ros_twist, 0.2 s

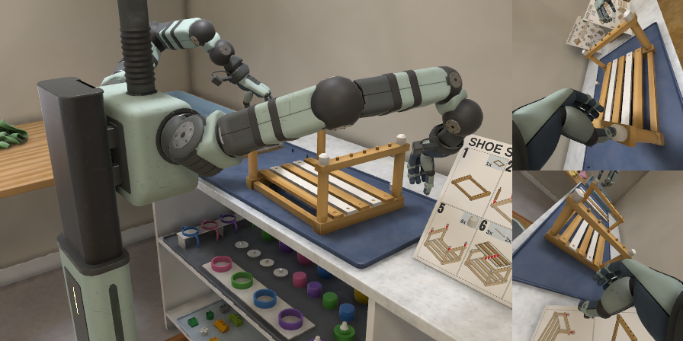R 467 -453 175, 0 1 -100, 43 90 1, 42, tips 13 12 105, 18 66 105, 3 66 105, -11 67 102. L 417 54 222, 5 3 -100, -67 74 -1, 30, tips 12 -18 104, 18 -61 105, 3 -61 105, -10 -61 102. Base. Camera -428 -1072 634, 55 75 -38, 80 -60 -2

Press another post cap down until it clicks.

right_twist: {linear: {x: 0.000, y: 0.000, z: 0.000}, angular: {x: 0.00, y: 0.00, z: 0.00}}
right_gripper: {position: 0.042}
right_thumb: {thumb_x: 0.000, thumb_y: 0.000, thumb_z: 0.000}
right_index: {index_x: 0.000, index_y: 0.000, index_z: 0.000}
right_middle: {middle_x: 0.000, middle_y: 0.000, middle_z: 0.000}
right_ring: {ring_x: 0.000, ring_y: 0.000, ring_z: 0.000}
left_twist: {linear: {x: 0.002, y: -0.001, z: -0.023}, angular: {x: 0.00, y: 0.00, z: 0.00}}
left_gripper: {position: 0.030}
left_thumb: {thumb_x: 0.000, thumb_y: 0.000, thumb_z: 0.000}
left_index: {index_x: 0.000, index_y: 0.000, index_z: 0.000}
left_middle: {middle_x: 0.000, middle_y: 0.000, middle_z: 0.000}
left_ring: {ring_x: 0.000, ring_y: 0.000, ring_z: 0.000}
cmd_vel: {linear: {x: 0.000, y: 0.000}, angular: {z: 0.00}}
